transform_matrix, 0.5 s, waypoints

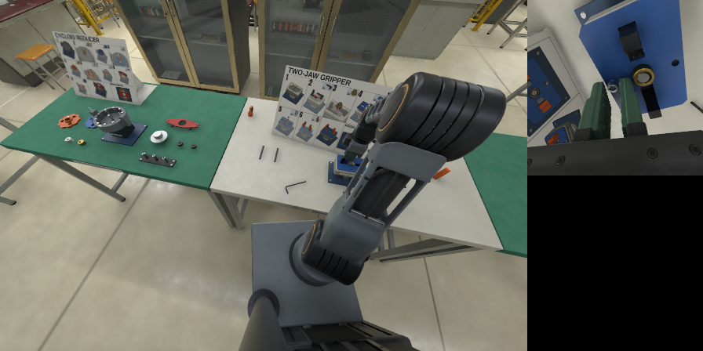R 418 -202 99, 1 -1 -100, -89 46 -1, 14. Base. Camera 7 163 661, 51 -3 -86, -5 -100 0
matrix: -0.457 -0.889 0.008 0.418 -0.889 0.457 -0.009 -0.202 0.004 -0.012 -1.000 0.099; gripper: 0.014
base: 0.000 0.000 0.000

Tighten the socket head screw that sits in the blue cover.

matrix: -0.366 -0.931 0.008 0.416 -0.931 0.366 -0.005 -0.202 0.002 -0.009 -1.000 0.098; gripper: 0.000
base: 0.000 0.000 0.001
